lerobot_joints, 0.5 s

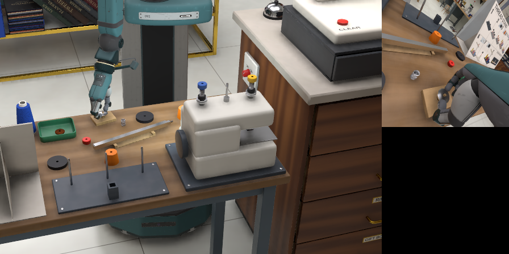R joints 26 45 130 -32 0, 469 -181 19, 0 0 -100, 90 -44 0, 13, tips 17 26 106, 17 65 108, 7 44 69. Torso joints 641. Camera 2134 -46 1090, -83 7 -56, 8 100 2
{"j1.pos": 25.8, "j2.pos": 45.2, "j3.pos": 129.9, "j4.pos": -31.8, "j5.pos": 0.1, "grip.pos": 14, "thumb_x.pos": 16.8, "thumb_y.pos": 25.7, "thumb_z.pos": 106.2, "index_x.pos": 17.4, "index_y.pos": 64.7, "index_z.pos": 108.1, "middle_x.pos": 6.6, "middle_y.pos": 43.7, "middle_z.pos": 69.2, "t1.pos": 641.2}

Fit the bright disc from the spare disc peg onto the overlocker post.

{"j1.pos": 24.6, "j2.pos": 40.0, "j3.pos": 131.5, "j4.pos": -28.3, "j5.pos": 0.1, "grip.pos": 11, "thumb_x.pos": 16.7, "thumb_y.pos": 27.6, "thumb_z.pos": 105.2, "index_x.pos": 17.8, "index_y.pos": 61.1, "index_z.pos": 107.0, "middle_x.pos": 6.6, "middle_y.pos": 43.7, "middle_z.pos": 65.3, "t1.pos": 641.1}
